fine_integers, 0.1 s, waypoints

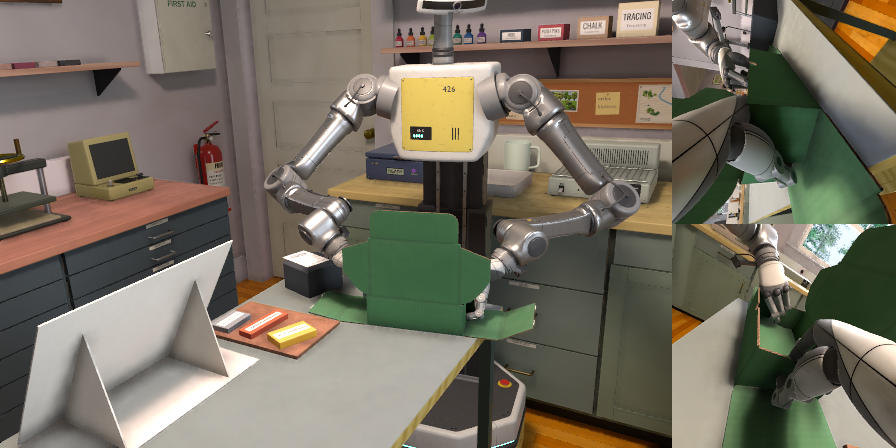R 584 -16 30, -4 29 -96, 26 93 27, 0, tips 19 44 122, 19 61 125, 6 49 68, -11 46 59. L 594 198 18, 67 -3 -74, -7 99 -10, 0, tips 18 -41 123, 20 -58 123, 7 -50 66, -11 -47 60. Base. Camera 1818 476 637, -86 -42 -30, -42 91 -5
58364,-1609,2964,-3939,-30114,-4372,0,1867,4423,12157,1937,6130,12468,626,4930,6779,-1087,4610,5873,59447,19823,1761,-1257,24013,-849,0,1797,-4074,12304,2018,-5799,12317,700,-4987,6633,-1102,-4709,6006,0,0,0

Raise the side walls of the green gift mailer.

58334,-1712,1786,-4084,-29936,-4160,0,1963,5598,11765,2173,4712,11671,699,4885,6751,-1096,4714,6012,59536,19876,1574,-1226,24097,-872,1,1697,-3774,12304,1918,-6099,12217,700,-4979,6653,-1102,-4609,6106,-16,-53,-4
